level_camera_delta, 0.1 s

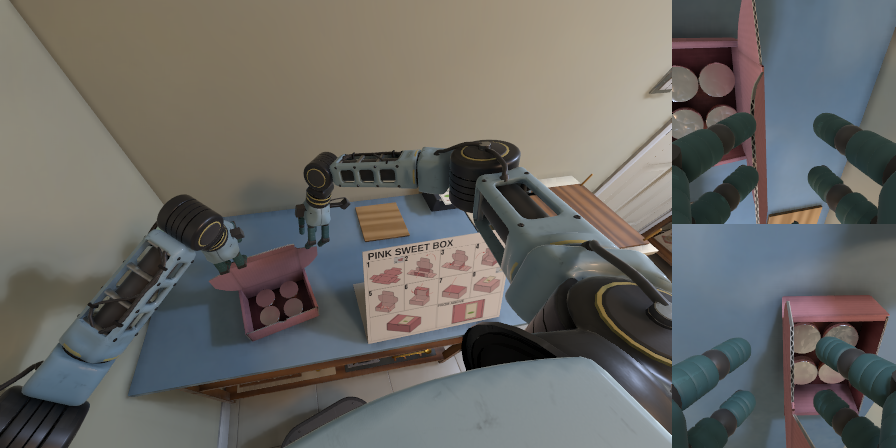R -70 573 426, -19 98 -8, 37 -1 -93, 37, tips 18 -27 131, 19 26 131, -19 27 131, -19 -26 131. L -244 502 332, -11 92 38, -34 -39 85, 32, tips 19 25 132, 19 -24 131, -19 -24 131, -19 23 131. Base. Head -26 50. Camera 796, 0 77 64, 100 0 0

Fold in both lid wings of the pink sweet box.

R499500500500500500501t500501500i500500500m500500500r500500500 L445501494480502481508t500504500i500496500m500496500r500506500 B500500500
